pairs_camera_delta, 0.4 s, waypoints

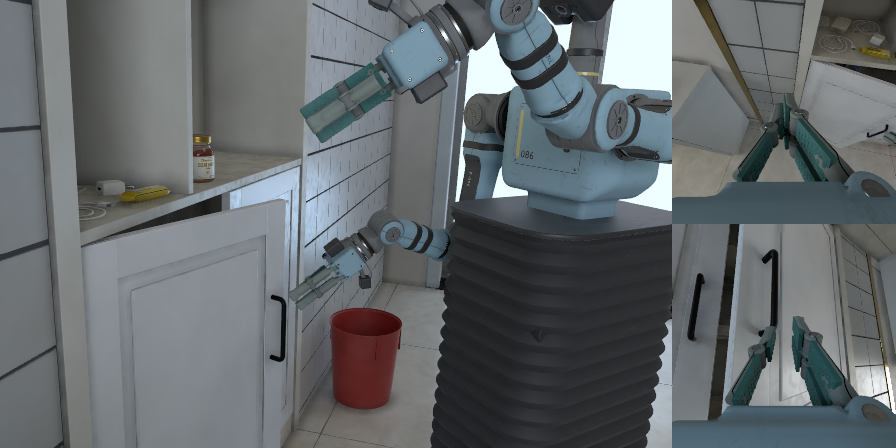R -77 148 1227, -79 61 -5, 24 23 -94, 21. L -16 -118 656, -83 53 18, 6 -23 97, 0. Camera 1148, 4 -97 -23

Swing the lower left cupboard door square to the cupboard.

R: position x=-18 y=-73 z=-56 rotation rx=+1.7 ry=-12.3 rz=-5.2 grip=-2 | L: position x=-1 y=+1 z=+0 rotation rx=+0.0 ry=-0.1 rz=-0.1
